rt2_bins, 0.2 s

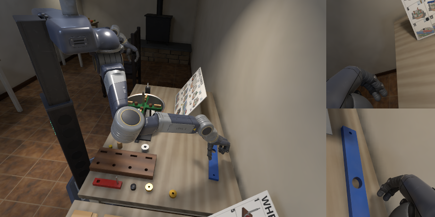R 395 -623 68, -3 -23 -97, 99 -11 0, 64, tips 15 8 124, 24 86 125, 6 86 125, -10 40 66, -21 39 60. L 471 270 244, 0 0 -100, -94 34 0, 24, tips 15 -27 124, 23 -66 126, 7 -66 126, -10 -40 66, -21 -39 60. Base. Camera -172 -850 696, 54 61 -57, 78 -63 7

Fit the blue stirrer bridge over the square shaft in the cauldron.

0 136 134 128 135 127 101 84 128 128 128 128 128 128 128 128 128 128 128 128 128 128 128 128 128 128 128 128 128 188 128 128 128 128 128 128 128 128 128 128 128 128 128 128 128 128 128 128
